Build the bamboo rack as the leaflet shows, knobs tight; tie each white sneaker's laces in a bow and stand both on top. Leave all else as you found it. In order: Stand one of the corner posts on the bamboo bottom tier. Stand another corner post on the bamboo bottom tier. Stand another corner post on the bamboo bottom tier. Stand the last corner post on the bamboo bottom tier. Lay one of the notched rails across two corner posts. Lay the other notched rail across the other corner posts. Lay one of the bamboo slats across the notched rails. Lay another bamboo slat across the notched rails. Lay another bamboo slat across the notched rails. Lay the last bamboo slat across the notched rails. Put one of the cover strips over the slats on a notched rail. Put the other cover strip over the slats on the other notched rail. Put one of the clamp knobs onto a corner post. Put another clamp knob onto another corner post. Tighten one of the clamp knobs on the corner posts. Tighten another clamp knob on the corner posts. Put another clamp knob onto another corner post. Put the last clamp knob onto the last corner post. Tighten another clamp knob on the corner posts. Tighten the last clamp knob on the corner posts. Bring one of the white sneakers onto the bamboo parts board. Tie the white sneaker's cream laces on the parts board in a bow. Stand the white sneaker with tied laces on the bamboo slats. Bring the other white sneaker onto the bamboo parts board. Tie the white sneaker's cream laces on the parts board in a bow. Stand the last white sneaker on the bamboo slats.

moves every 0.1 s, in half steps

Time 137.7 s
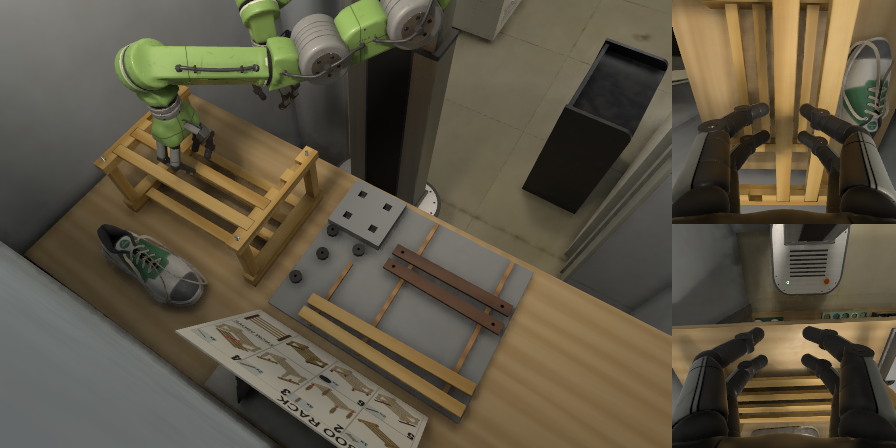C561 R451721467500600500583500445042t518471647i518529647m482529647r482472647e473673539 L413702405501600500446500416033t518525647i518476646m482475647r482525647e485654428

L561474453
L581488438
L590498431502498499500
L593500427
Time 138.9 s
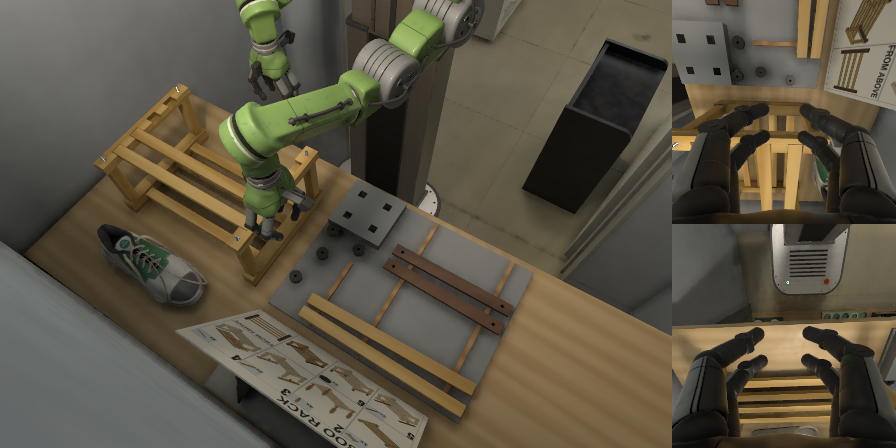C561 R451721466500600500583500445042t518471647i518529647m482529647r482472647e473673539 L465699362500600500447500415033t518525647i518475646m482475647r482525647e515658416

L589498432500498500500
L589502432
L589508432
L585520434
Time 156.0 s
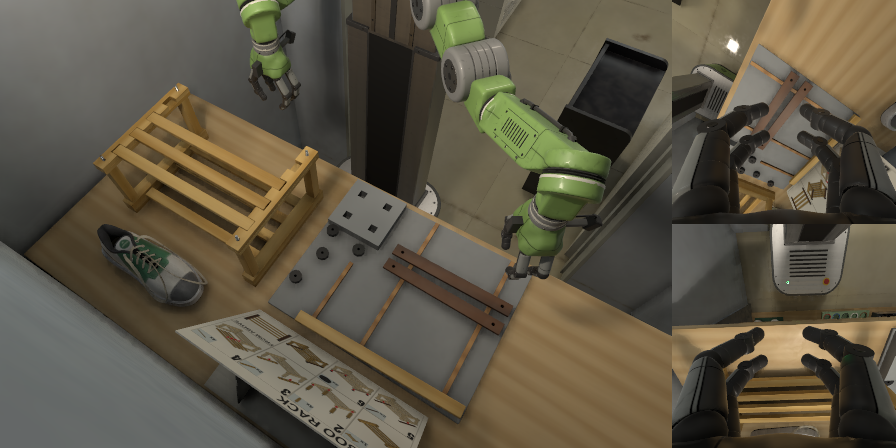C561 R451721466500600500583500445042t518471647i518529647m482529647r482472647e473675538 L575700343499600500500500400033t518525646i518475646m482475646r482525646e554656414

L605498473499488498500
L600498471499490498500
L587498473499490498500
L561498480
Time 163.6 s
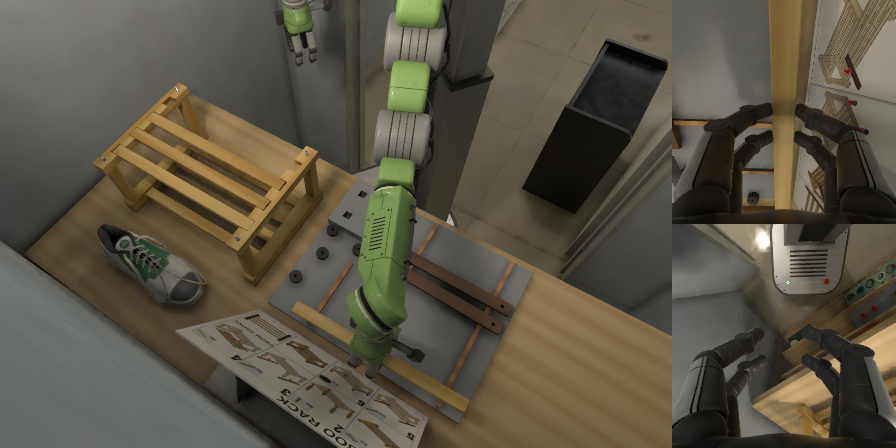C561 R465721504500600500534500406042t518471647i518529647m482529647r482472647e526675549 L507735311500600499448499415020t518518646i518481646m482482646r482518646e520668388

L482398525
L481394528
L478394532
L472400537
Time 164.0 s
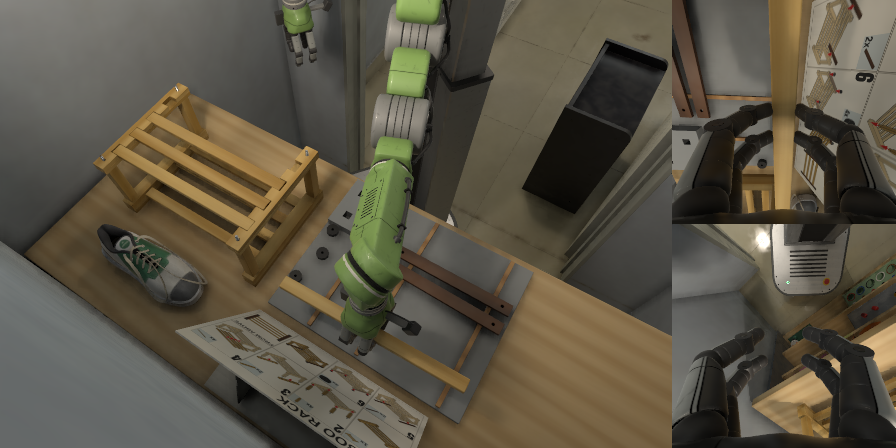C561 R465721504500600500534500406042t518471647i518529647m482529647r482472647e525675549 L503714317500600498448498415020t518518646i518481646m482482646r482518646e519663392

L460418550
L447444568
L436470580
L429486584
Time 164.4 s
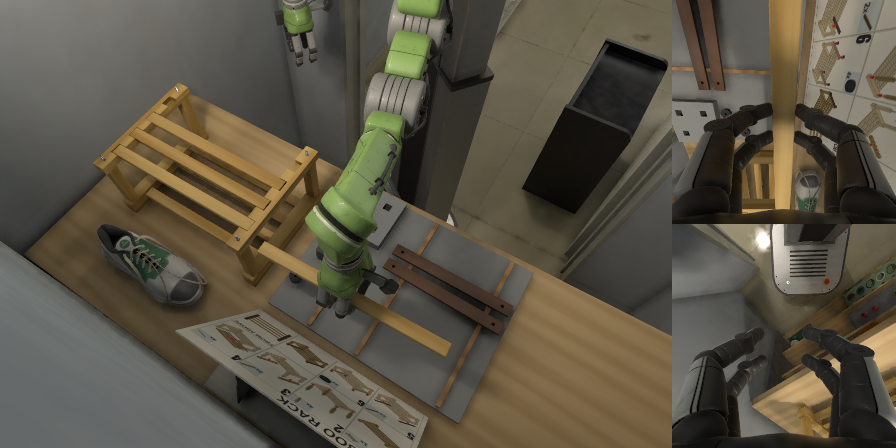C561 R465721504500600500534500406042t518471647i518529647m482529647r482472647e525675549 L493701330500600498448499415020t518518646i518481646m482482646r482518646e517660401

L424494584
L423498582
L422498581
L421496579503502501500
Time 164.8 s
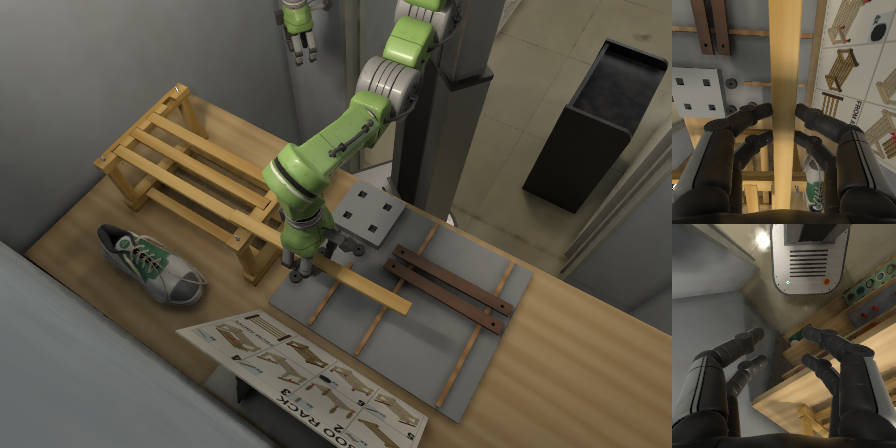C561 R465721504500600500534500406042t518471647i518529647m482529647r482472647e525675549 L477701347501600498448499415020t518518646i518481646m482482646r482518646e514661411

L422496581e489498531
Re500500500 L422496581e491490530
L425498581e489494526
L428498582e487500523
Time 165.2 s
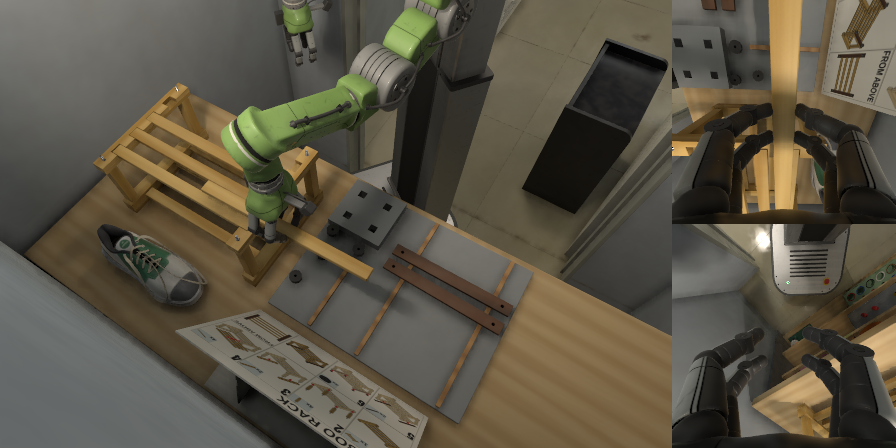C561 R465721504500600500534500406042t518471647i518529647m482529647r482472647e525675549 L463700362501600499447500415020t518518646i518481646m482482646r482518646e512660417

L430498586e486504521
L432498587501502502500e486504521
L436498589e486502521
L439498592e486498521
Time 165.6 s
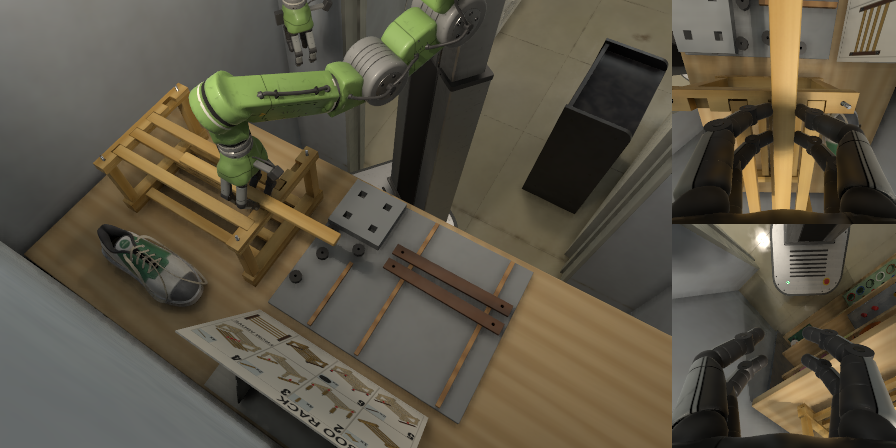C561 R465721504500600500534500406042t518471647i518529647m482529647r482472647e525675549 L447700382501600499446499416020t518518646i518481646m482482646r482518646e509661422

L443500595e486500521
L448502596e484500522
L452504599e484500522
L452502599e481500521
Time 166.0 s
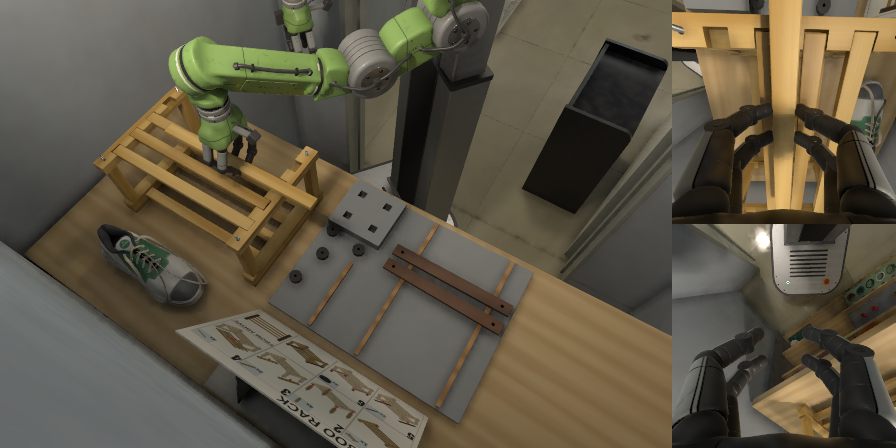C561 R465721505500600500534500406042t518471647i518529647m482529647r482472647e525675549 L436700403501600499446499416020t518518646i518481646m482482646r482518646e505660426

L454502598e477498521
L456502597e475496522
L465502590e480498522
L483502572e491502518
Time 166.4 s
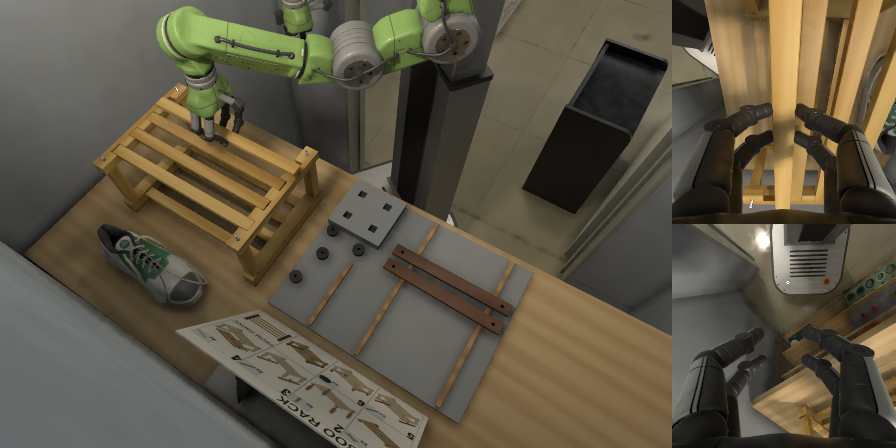C561 R465721505500600500534500406042t518471647i518529647m482529647r482472647e525675549 L427701423501600499446500416020t518518646i518481646m482482646r482518646e500660431

L497502547
L502498521
hold
hold
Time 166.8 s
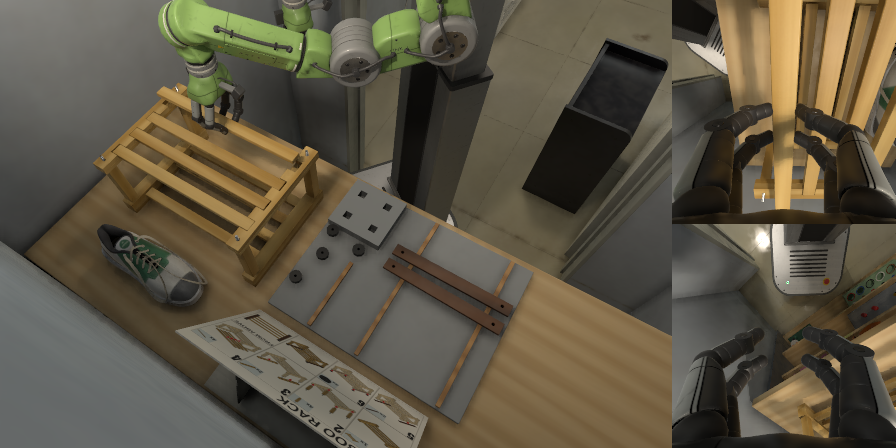C561 R465721505500600500534500406042t518471647i518529647m482529647r482472647e525675549 L427701429501600499446500416020t518518646i518481646m482482646r482518646e500660432

hold
hold
hold
hold
hold
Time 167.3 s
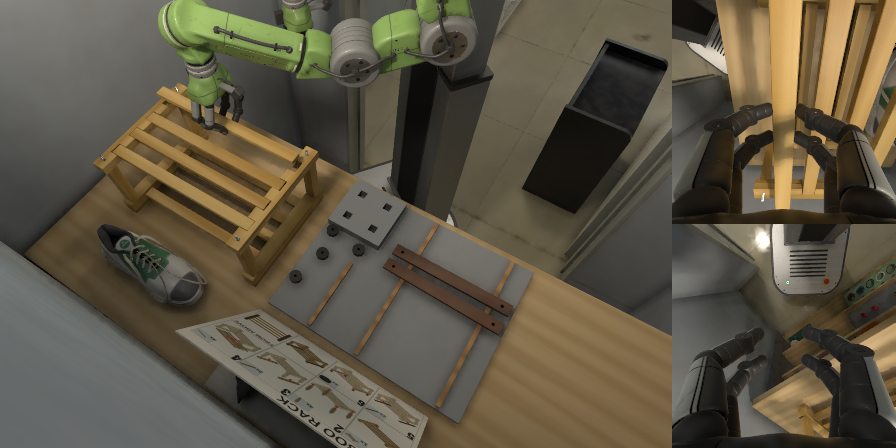C561 R465721505500600500534500406042t518471647i518529647m482529647r482472647e525675549 L426702429500600500446500416020t518518646i518481646m482482646r482518646e500660432

L506504499486500507500
L509508500472500515500
L510512502464500518500
L508510503466500517500
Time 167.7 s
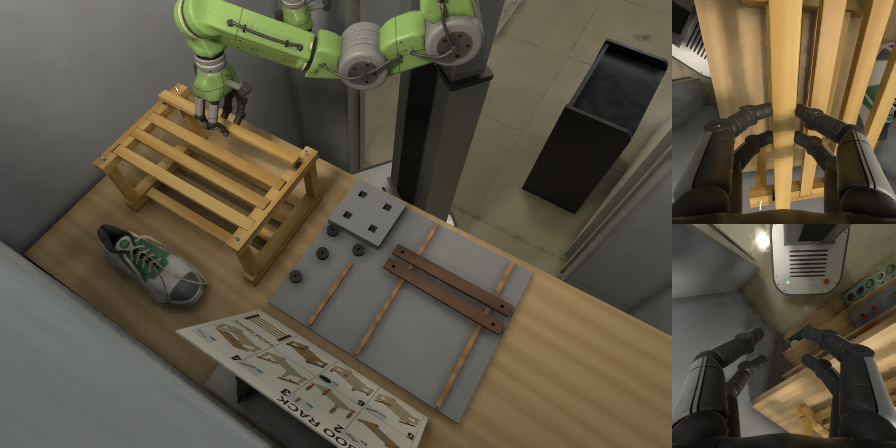C561 R465721504500600500534500406042t518471647i518529647m482529647r482472647e525675549 L427703429494599487447486417020t518518646i518481646m482482646r482518646e506665435

L505510502479500511500
L503510501492500502500
L500512500
L500510500
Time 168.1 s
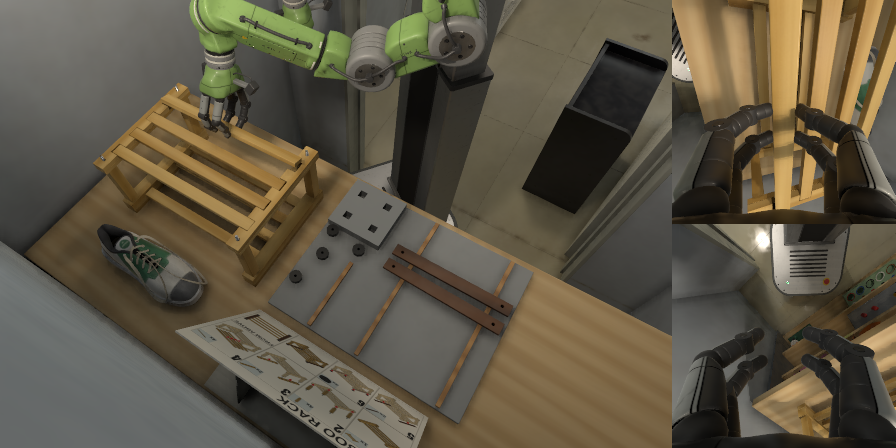C561 R465721505500600500534500406042t518471647i518529647m482529647r482472647e525675549 L428706429488596474448472419020t518518646i518481646m482482646r482518646e508667436

L498506501
L497500504
L498498505
L498498505
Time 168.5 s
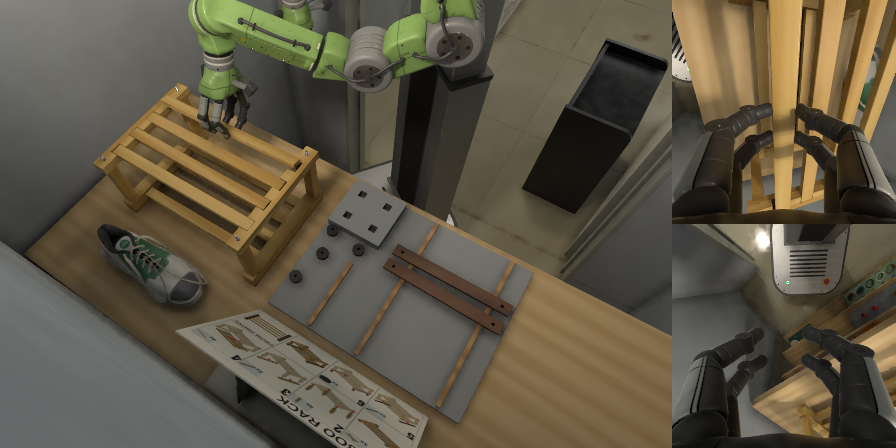C561 R465721505500600500534500406042t518471647i518529647m482529647r482472647e525675549 L427706429488596474448472419020t518518646i518481646m482482646r482518646e508668436

L499504503501500502500
L501508502503500505500
L505506502
L505502502
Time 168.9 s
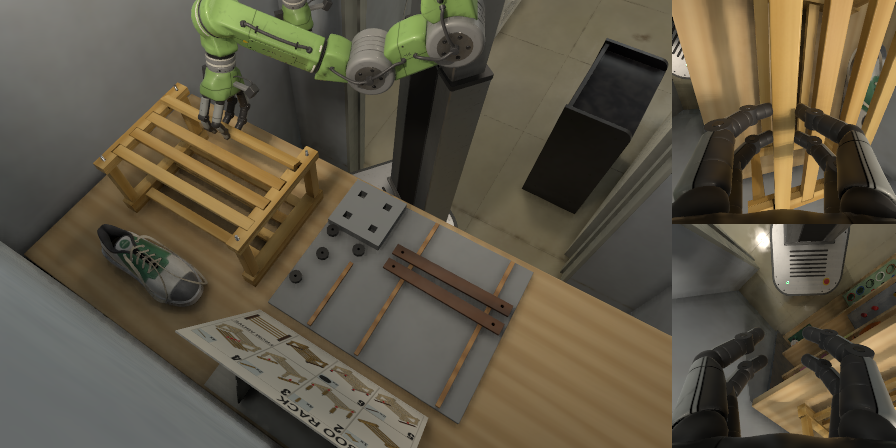C561 R465721505500600500534500406042t518471647i518529647m482529647r482472647e525675549 L427708430486596475449472419020t518518646i518482646m482482646r482518646e509669436

L505500506
L505500506502500499500
L503502501513500491500
L500508496526500484500
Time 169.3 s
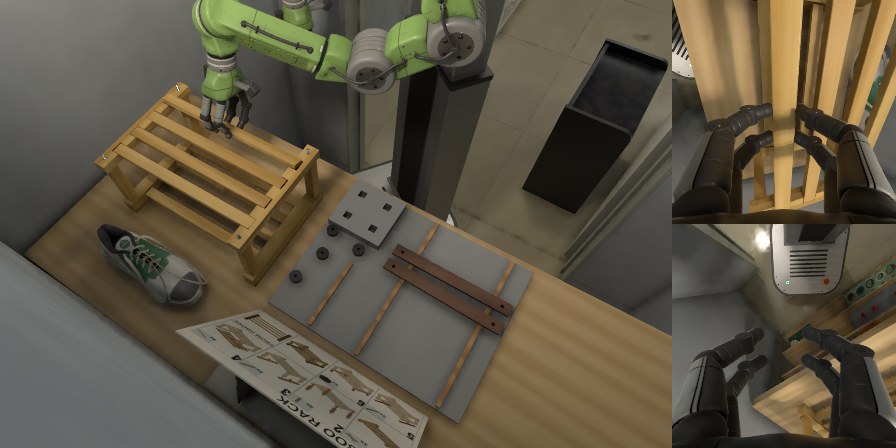C561 R465721505500600500534500406042t518471647i518529647m482529647r482472647e525675549 L428708431488597479448476418020t518518646i518482646m482482646r482518646e508668436

L497510490531498482500
L499510489531498482500
L500504491520500490500
L502502495507500496500
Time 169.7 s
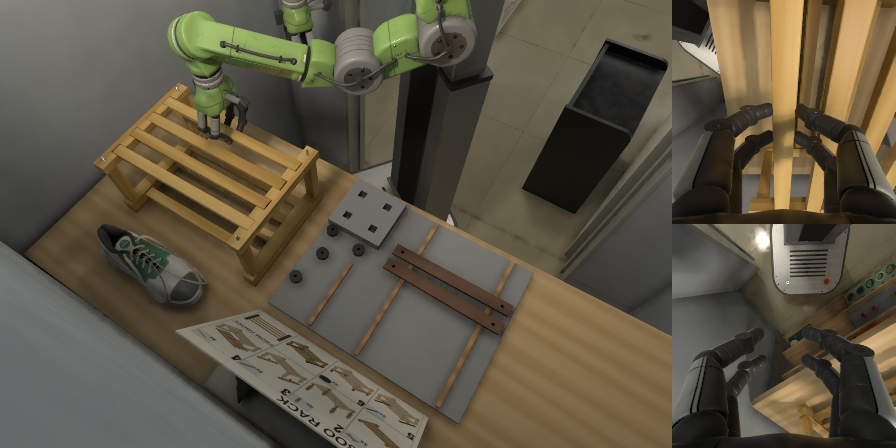C561 R465721504500600500534500406042t518471647i518529647m482529647r482472647e525675549 L427710429500600498447499415020t518518646i518482646m482482646r482518646e502666433

hold
hold
hold
hold
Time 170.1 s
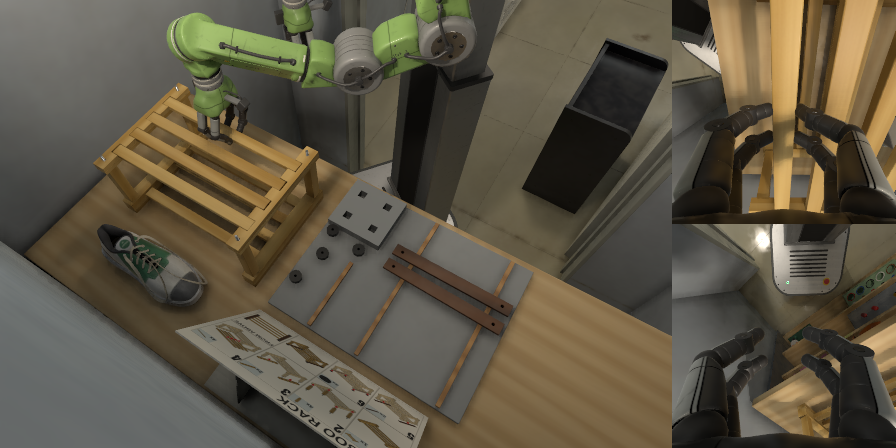C561 R465721505500600500534500406042t518471647i518529647m482529647r482472647e525675549 L427710429501600499447499415020t518518646i518482646m482482646r482518646e501666433

Lt500488495i500518493m500519492r500482492
Lt500496499i500506498m500507498r500494498
Lt500501500i500499500m500499500r500501500
Lt500501500i500499500m500499500r500501500
Lt500501500i500498500m500498500r500501500
Lt500502500i500498500m500498500r500502500
Lt500505500i500495500m500495500r500505500
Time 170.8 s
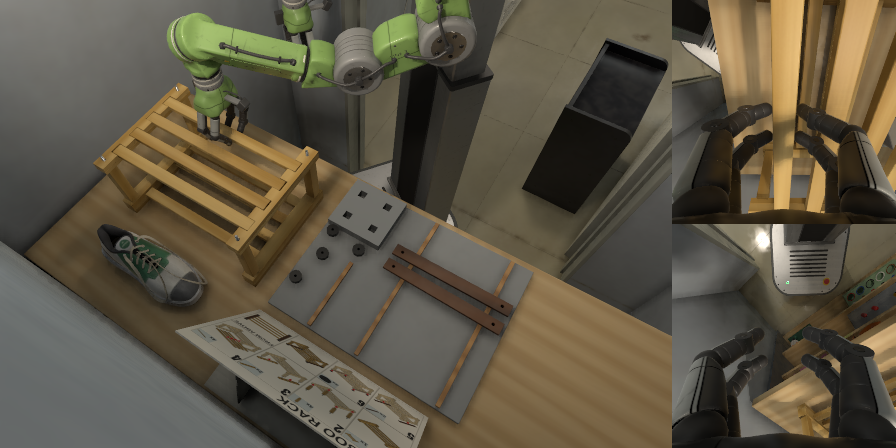C561 R465721505500600500534500406042t518471647i518529647m482529647r482472647e525675549 L427710429501600499447499415026t518521646i518479646m482479646r482521646e502666433

Lt500505500r500505500
hold
Lm500498500
Lr500501500
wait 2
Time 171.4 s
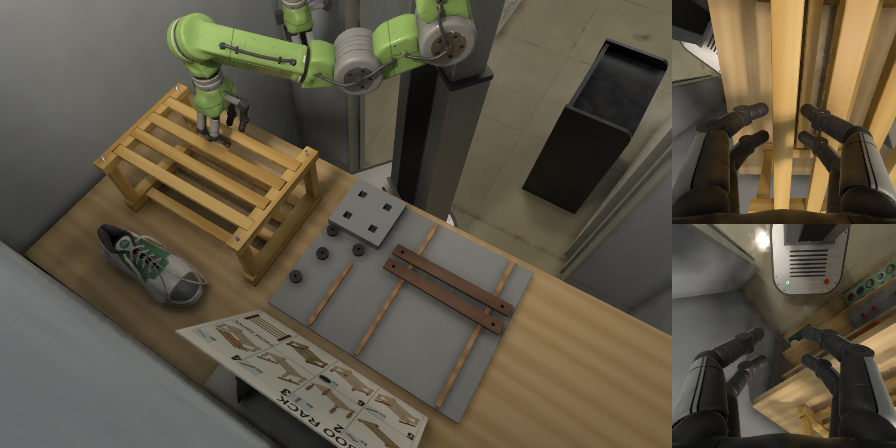C561 R465721505500600500534500406042t518471647i518529647m482529647r482472647e525675549 L427710429501600499447499415035t518525646i518475646m482474646r482526646e502666433

L501492502
L501482502
L502470499
L503462496
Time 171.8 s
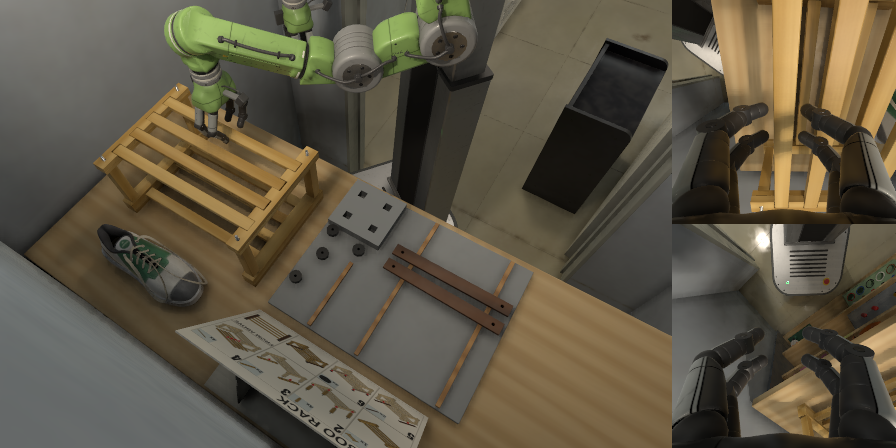C561 R465721505500600500534500406042t518471647i518529647m482529647r482472647e525675549 L427706429500600499447499415035t518525646i518475646m482474646r482526646e501664433

L504456482
L507458461
L511472429
L516490404
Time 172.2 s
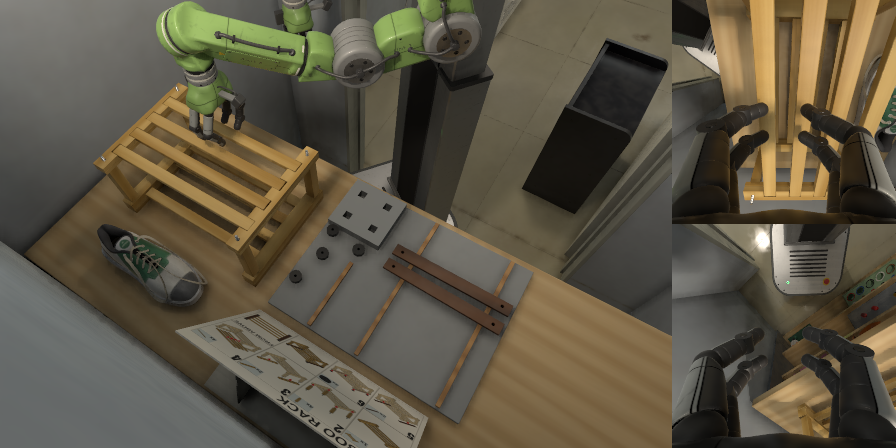C561 R465721505500600500534500406042t518471647i518529647m482529647r482472647e525675549 L428699419500600499447499415035t518525646i518475646m482474646r482526646e501659430

L528498393
L541500396500502500500
L550500400
L554500404
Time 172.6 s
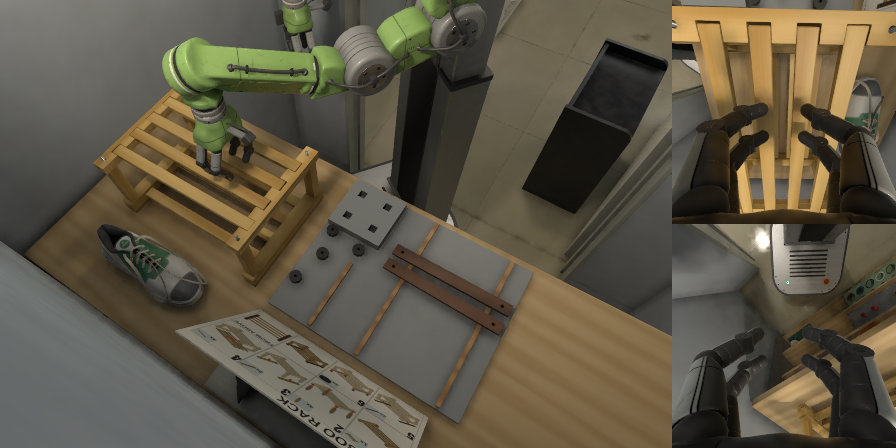C561 R465721504500600500534500406042t518471647i518529647m482529647r482472647e525675549 L436699396500600500446500416035t518525646i518475646m482474646r482526646e504658425

L558498407
L563498409
L567498411
L569500415e518504482
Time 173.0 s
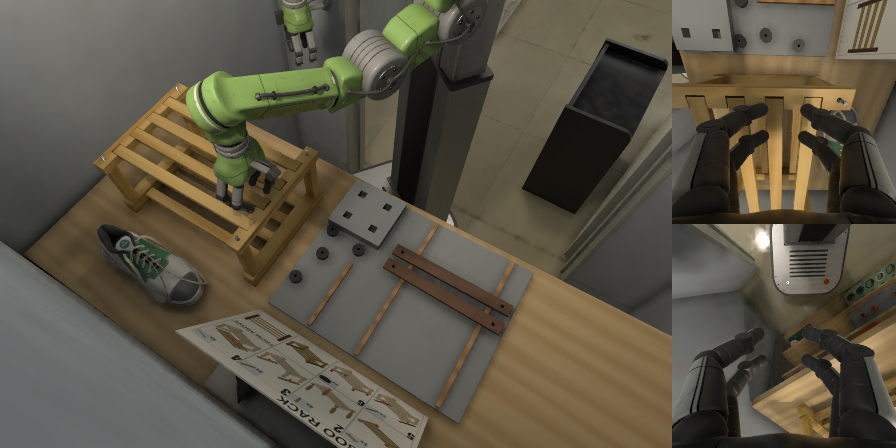C561 R465721505500600500534500406042t518471647i518529647m482529647r482472647e525675549 L449699377500600500446499416035t518525646i518475646m482474646r482526646e509657421

L573500419e517508480
L577500422e518504482
L583498426e519496485
L588498430e519500484
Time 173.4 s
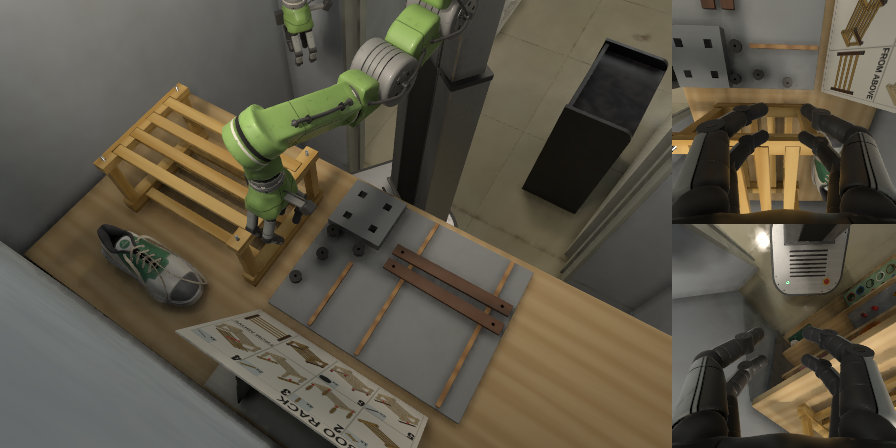C561 R465721504500600500534500406042t518471647i518529647m482529647r482472647e525676549 L465699360500600499446499416035t518525646i518475646m482474646r482526646e513658417

L590500435499500498500e519504484
L593500441e519500485
L594500447e521496489
L599500451e521496489
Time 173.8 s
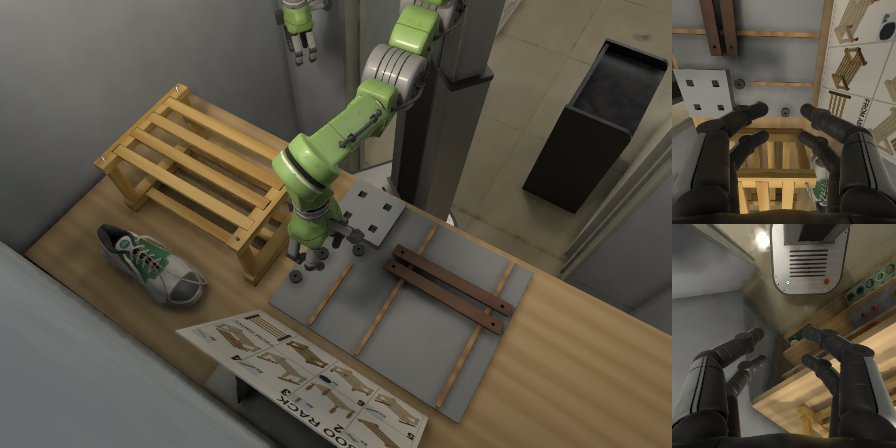C561 R465721504500600500534500406042t518471647i518529647m482529647r482472647e525676549 L485699347500600500446499416035t518525646i518475646m482474646r482526646e517658414

L601498457e522504486
Re501494502 L603498460e522506486
L604500466
L607500472
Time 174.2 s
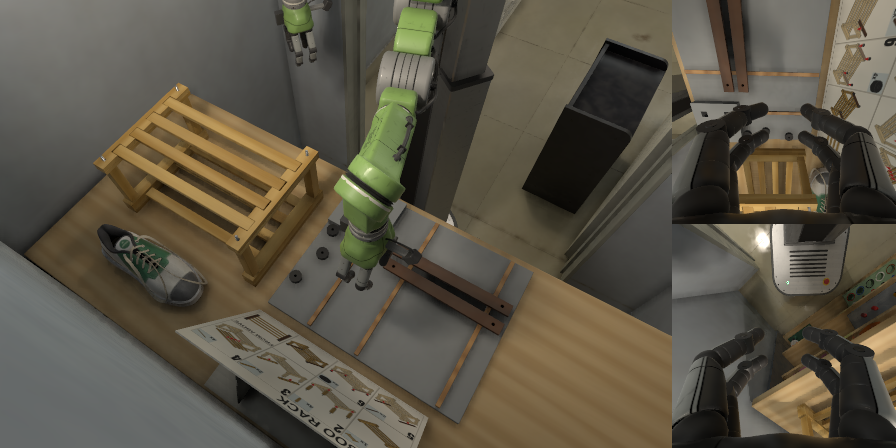C561 R465721504500600500534500406042t518471647i518529647m482529647r482472647e525675549 L507699338499600499446499416035t518525646i518475646m482474646r482526646e522658411

L608500478
L607502485502500499500
L606514497
L604526509
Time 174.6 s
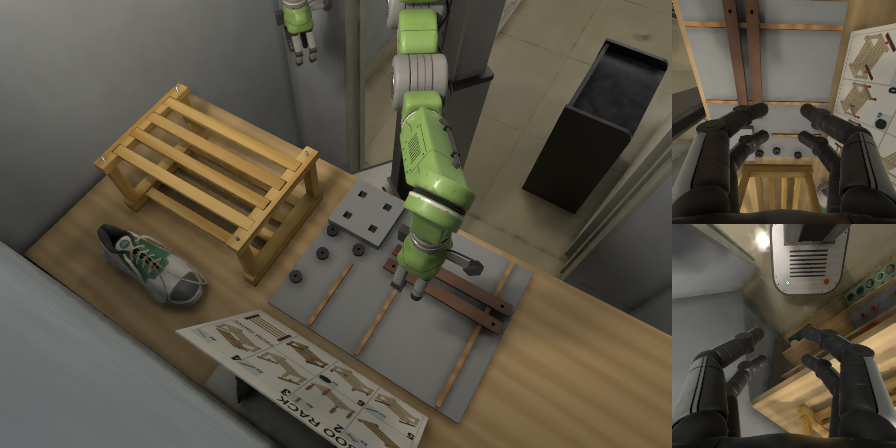C561 R465721504500600500534500406042t518471647i518529647m482529647r482472647e526675549 L530702335499600500446500416035t518525646i518475646m482474646r482526646e528657410

L597544522
L588556527
L581568530
L574572529
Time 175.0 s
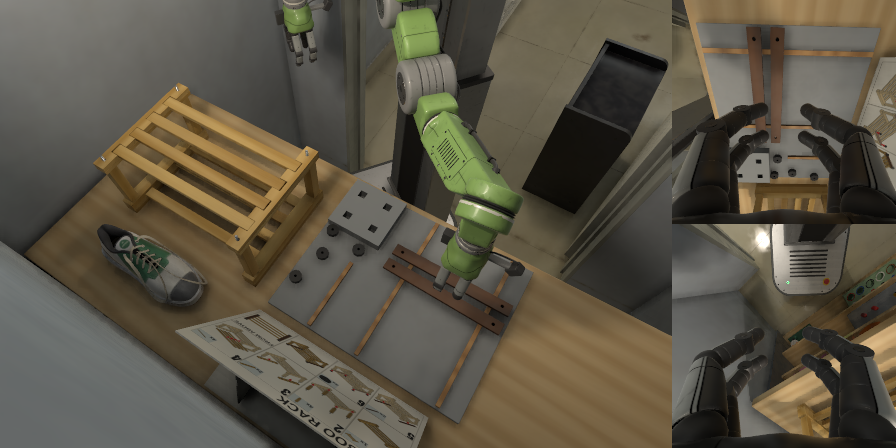C561 R465721504500600500534500406042t518471647i518529647m482529647r482472647e525675549 L548714341499600500446500416035t518525646i518475646m482474646r482526646e532663414

L571578529
L567580529
L558574524
L547564521
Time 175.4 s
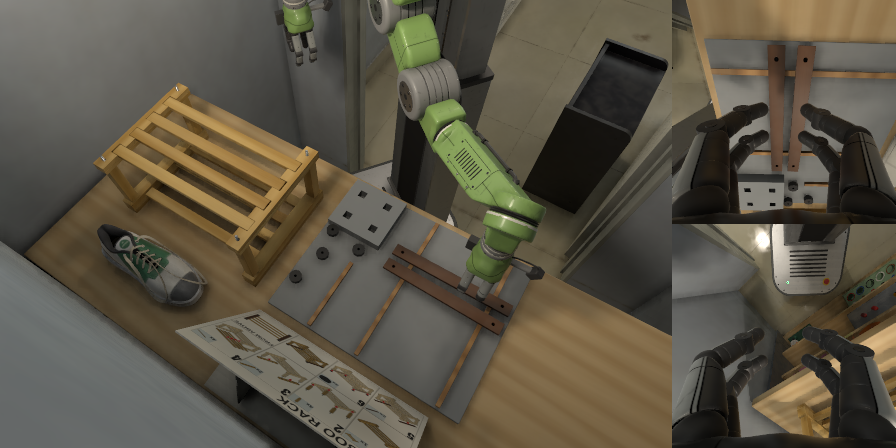C561 R465721504500600500534500406042t518471647i518529647m482529647r482472647e526675549 L562730346499600500446500416035t518525646i518475646m482474646r482526646e534669417

L526538511
L507512505
L499500503
hold
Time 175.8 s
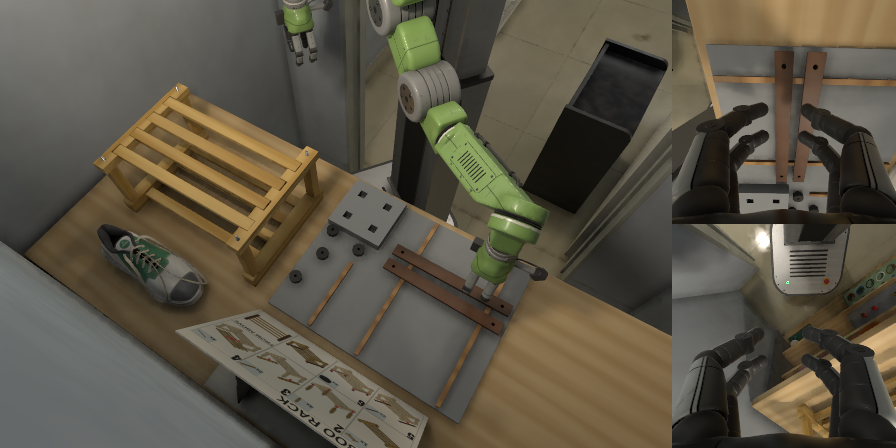C561 R465721504500600500534500406042t518471647i518529647m482529647r482472647e526675549 L564734347500600500446500416035t518525646i518475646m482474646r482526646e534671418

hold
hold
L498498501
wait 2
L499522503500502500500
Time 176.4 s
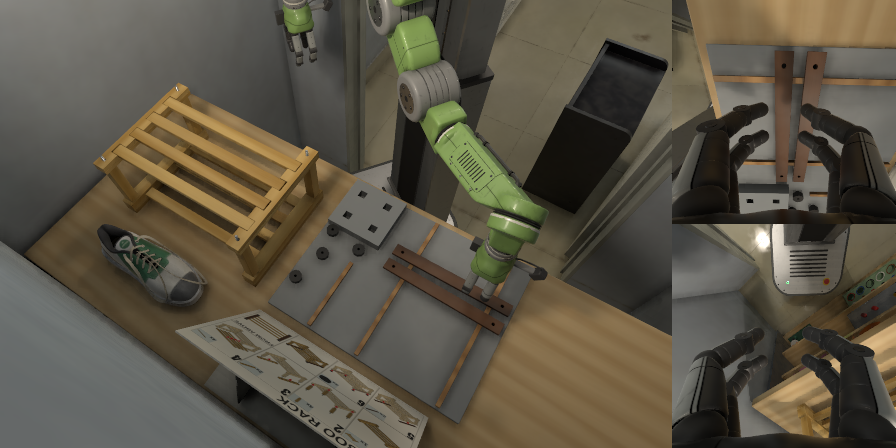C561 R465721504500600500534500406042t518471647i518529647m482529647r482472647e525675549 L564734347500600500446500416035t518525646i518475646m482474646r482526646e534671418

L498546505
L499560507
L500560504
L501554502
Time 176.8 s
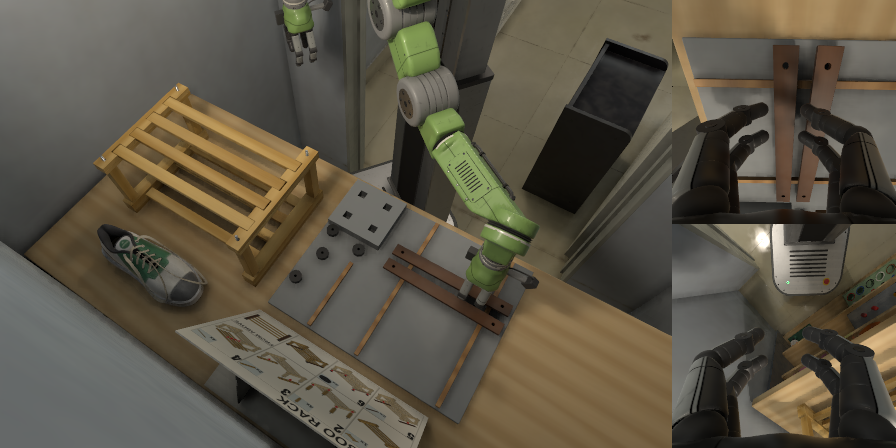C561 R465721504500600500534500406042t518471647i518529647m482529647r482472647e526675549 L564746348500600500445500416035t518525646i518475646m482474646r482526646e534675418

L499544503
L499524503
hold
hold
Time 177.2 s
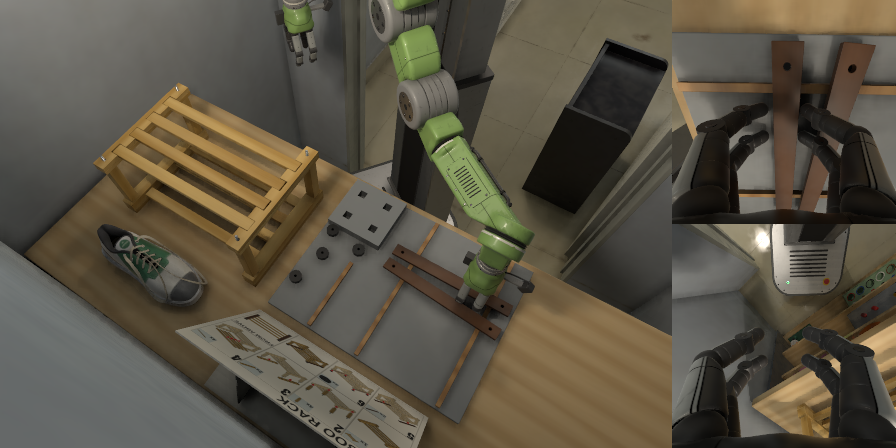C561 R465721504500600500534500406042t518471647i518529647m482529647r482472647e526675549 L564751348500600500446500416035t518525646i518475646m482474646r482526646e534676418

hold
Lt500496500i500504500m500505500r500496500
hold
Lt500496500r500495500
Lt500496500i500504500m500505500r500495500
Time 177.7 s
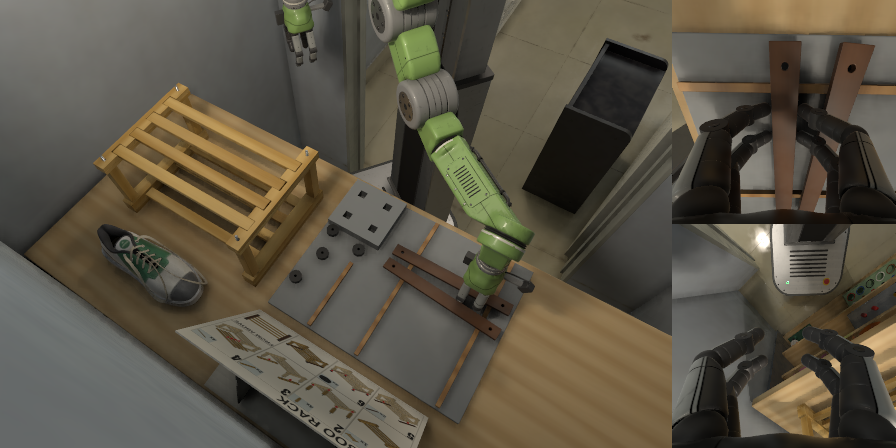C561 R465721504500600500534500406042t518471647i518529647m482529647r482472647e525675549 L564751348500600500446500416028t518522646i518478646m482478646r482522646e534676418

Lt500496500
Lt500497499i500504499m500505498r500495498
Lt500489496i500517494m500517493r500483493
Lt500482492i500527488m500527487r500472487
L500486500t500481492i500527488m500528488
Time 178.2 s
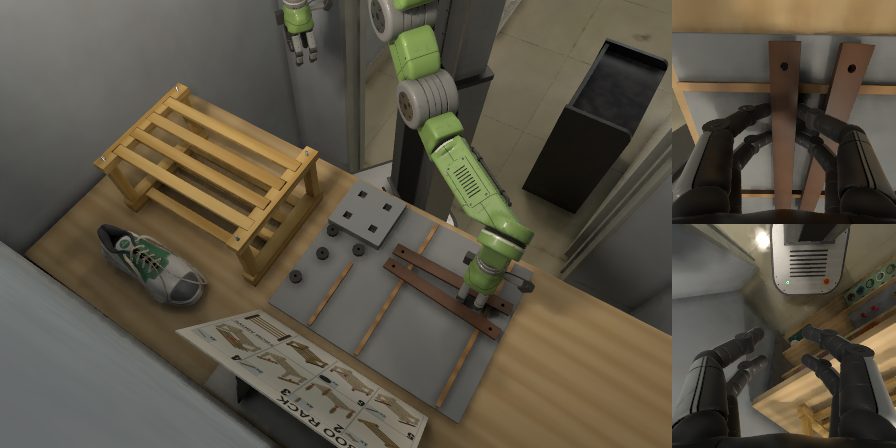C561 R465721504500600500534500406042t518471647i518529647m482529647r482472647e525675549 L564751348500600500446500416023t518519646i518480646m482481646r482519646e534676418

L500464500m500527488r500473488
L498444501i500527488r500472488
L496430502
L489416497r500473488
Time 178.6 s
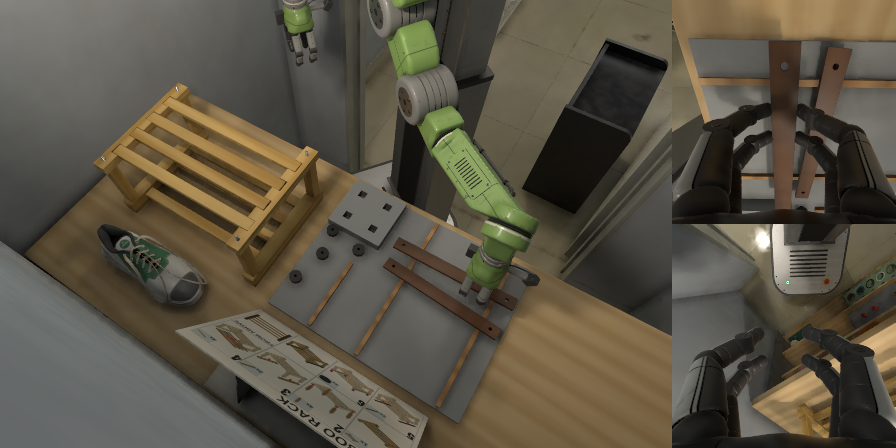C561 R465721504500600500534500406042t518471647i518529647m482529647r482472647e525675549 L564743348500600499445499416022t518519646i518481646m482481646r482519646e534674419

L479404490
L473396487t500482492i500526488
L470392486
L465394484503498501500
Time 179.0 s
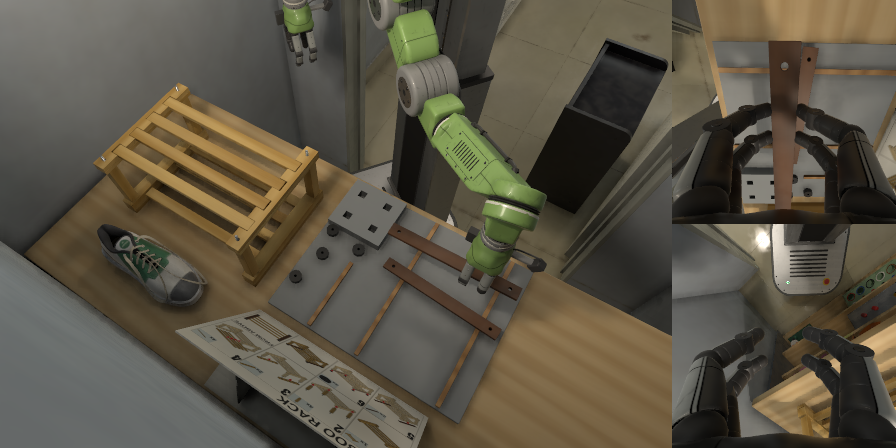C561 R465721504500600500534500406042t518471647i518529647m482529647r482472647e525675549 L559719345500600499445499416022t518519646i518481645m482481646r482519646e533667418

L459398481503496501500
L442418476503488501500
L418446468501476502500
L402472467501468502500
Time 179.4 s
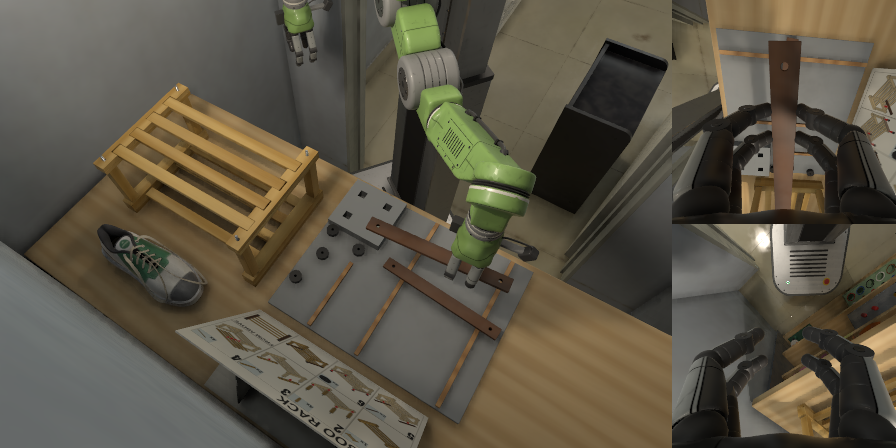C561 R465721505500600500534500406042t518471647i518529647m482529647r482472647e525675549 L547703340500600500453500411022t518519646i518481645m482481646r482519646e532660413

L393488472501466502500
L391496484500468500500
L389496499498470501500
L389496512499472503500
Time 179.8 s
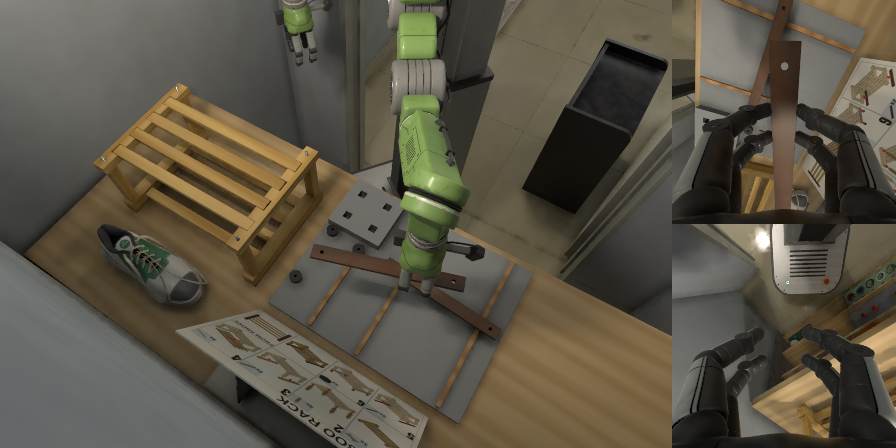C561 R465721504500600500534500406042t518471647i518529647m482529647r482472647e525675549 L524701337501600500476500403022t518519646i518481645m482481646r482519646e527661410

L391496520499472503500e475500508
L391496525499474503500e476496510
L392498531501476502500e476500510
L395498536501476502500e476500510
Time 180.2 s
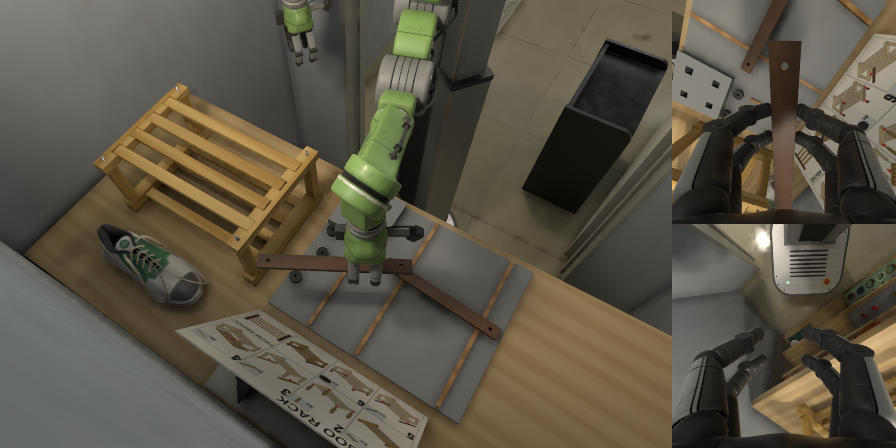C561 R465721504500600500534500406042t518471647i518529647m482529647r482472647e526674549 L501701342501600500495500400022t518519646i518481645m482481646r482519646e521661412

L397498540499476503500e477502512
L400498545499478503500e479500511
L401498553501478502500e479500511
L404496559501478502500e479500511
